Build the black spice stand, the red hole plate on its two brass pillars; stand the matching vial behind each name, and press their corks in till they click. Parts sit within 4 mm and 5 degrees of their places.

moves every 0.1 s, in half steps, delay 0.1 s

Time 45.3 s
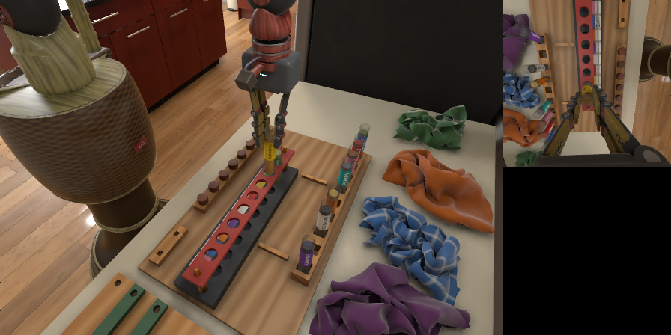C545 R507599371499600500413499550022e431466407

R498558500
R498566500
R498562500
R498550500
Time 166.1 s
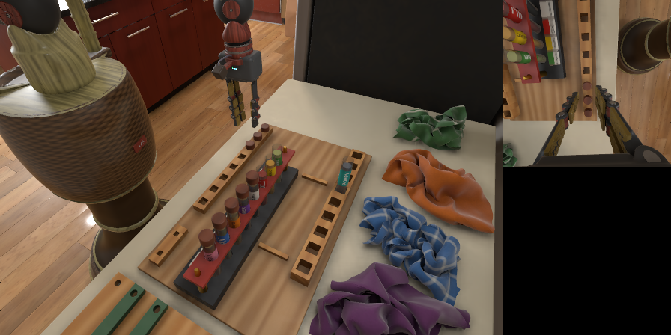C545 R493620415504600497414505550036e429465426

R498544498
R498518498
hold
hold
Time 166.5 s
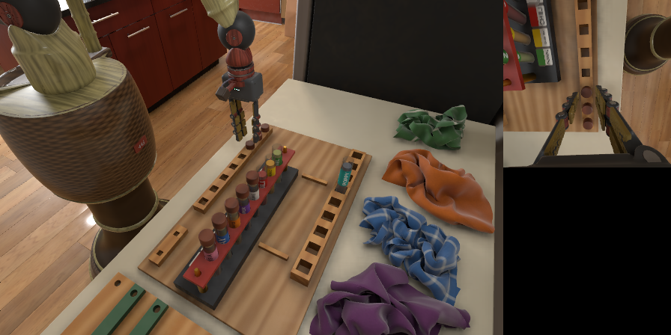C545 R493631415504600497414505550036e436471425

R498498498
hold
hold
hold
hold
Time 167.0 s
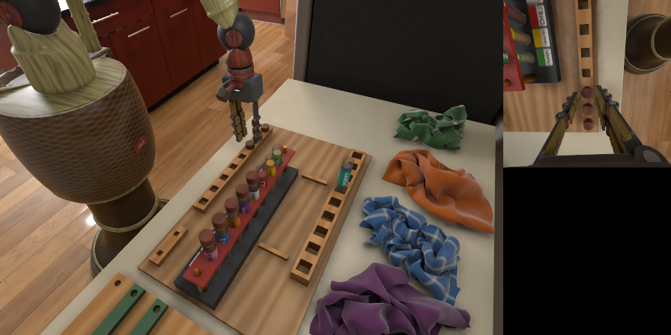C545 R493631415504600497414505550036e436472425

hold
hold
R496496497
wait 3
R500514498
R502530498498500500479
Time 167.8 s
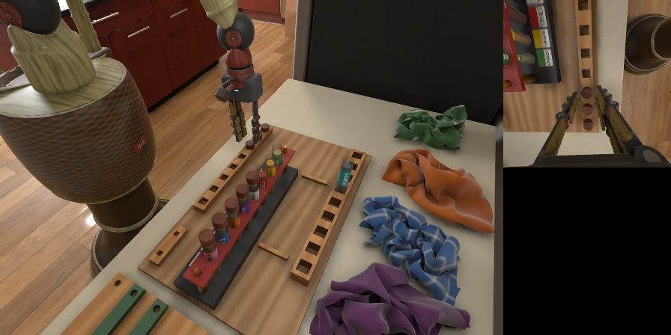C545 R493631414504600497414505550036e436471425

R500530498
R500512498500500498500
hold
hold
